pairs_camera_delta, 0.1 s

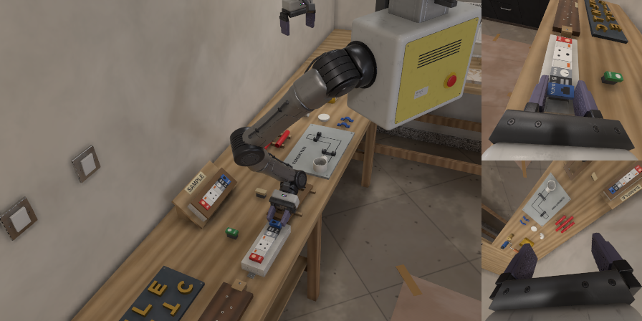R 199 -467 1536, 9 79 60, -86 36 -35, 94. L 129 213 1582, -41 83 -39, -87 -23 43, 44. Base. Camera 1208, -9 -79 -60

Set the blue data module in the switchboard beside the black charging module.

L: position x=+0 y=+2 z=+1 rotation rx=+0.1 ry=+0.0 rz=+0.0 grip=-11 | base forward=+0 left=+0 turn_left=+0.0
